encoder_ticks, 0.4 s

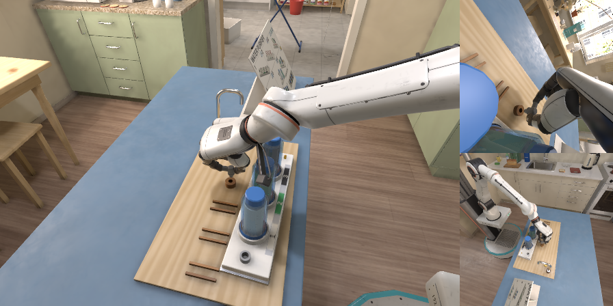R joints 14 19 100 -30 25 -12, 706 -213 82, -1 -41 -91, 100 4 -2, 14, tips 22 41 176, 22 90 178, 9 64 89, -15 60 80, -31 59 73. Torso joints 366. Base. Camera 543 294 606, 22 -72 -66, -96 -28 -2
2211,2266,3185,1704,2328,1915,14,22,41,176,22,90,178,9,64,89,-15,60,80,-31,59,73,366,0,0,2048

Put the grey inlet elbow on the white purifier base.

2167,2178,3182,1690,2444,1888,0,22,55,173,24,76,174,9,64,89,-15,61,79,-30,59,73,366,0,0,2048
